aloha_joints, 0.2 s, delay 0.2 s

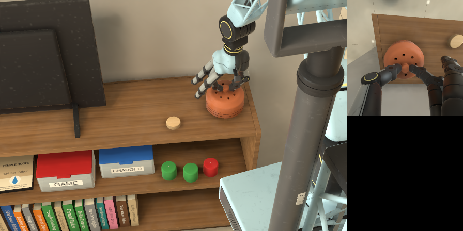R joints 10 46 11 112 -20 18 -61, 693 1 101, 10 3 -99, 21 98 5, 16, tips 0 -21 175, 30 98 175, 0 18 178, -30 103 173. Torso joints 465. Base. Camera -493 527 1358, 65 -19 -73, -30 -95 -2
[0.172, 0.805, 0.198, 1.948, -0.348, 0.315, -1.071, 0.10, 0.000, -0.021, 0.175, 0.030, 0.098, 0.175, 0.000, 0.018, 0.178, -0.030, 0.103, 0.173, 0.465, 0.000, 0.000, 0.000]

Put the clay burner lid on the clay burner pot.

[0.218, 0.849, 0.252, 1.870, -0.323, 0.443, -1.113, 0.01, 0.000, -0.003, 0.168, 0.030, 0.098, 0.175, 0.000, -0.010, 0.165, -0.030, 0.109, 0.169, 0.465, 0.000, 0.000, 0.000]
